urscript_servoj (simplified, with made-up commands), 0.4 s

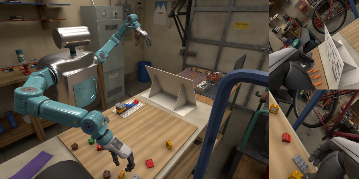R joints 109 46 -113 66 94 -44 16, 669 -356 105, 0 1 -100, 99 11 0, 28, tips 15 26 125, 24 68 126, 6 69 126. L joints 40 108 12 99 109 -94 12, 347 478 408, 0 0 -100, -100 0 0, 96, tips 15 12 123, 21 -106 124, 4 -106 125. Torso joints 293. Base. Camera 909 -708 657, -42 79 -45, 88 47 1
right: servoj([1.8946, 0.8010, -1.9655, 1.1490, 1.6364, -0.7614, 0.2772])
right: rq_move(181)
right: set_thumb([0.015, 0.026, 0.125])
right: set_index([0.024, 0.068, 0.126])
right: set_middle([0.006, 0.069, 0.126])
left: servoj([0.7031, 1.8886, 0.2154, 1.7232, 1.9042, -1.6420, 0.2124])
left: rq_move(0)
left: set_thumb([0.015, 0.012, 0.123])
left: set_index([0.021, -0.106, 0.124])
left: set_middle([0.004, -0.106, 0.125])
set_torso([0.293])
set_base([0.000, 0.000, 0.0000])

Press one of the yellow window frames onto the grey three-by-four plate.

right: servoj([1.8333, 0.8149, -1.9706, 1.1743, 1.5931, -0.6956, 0.3039])
right: rq_move(184)
right: set_thumb([0.015, 0.027, 0.125])
right: set_index([0.024, 0.066, 0.126])
right: set_middle([0.006, 0.067, 0.125])
left: servoj([0.7040, 1.8877, 0.2148, 1.7228, 1.9036, -1.6425, 0.2119])
